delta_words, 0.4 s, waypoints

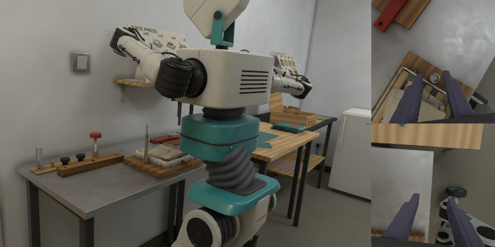R 277 213 1405, 0 100 0, 72 0 -70, 50. L 14 272 1290, 0 94 34, 100 0 0, 36. Base. Camera 450, 2 21 98, 100 -7 0

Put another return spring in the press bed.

R right 0 L left 62 up 63 near 26 tipnear 3 ccw 15 tipright 2 open 10
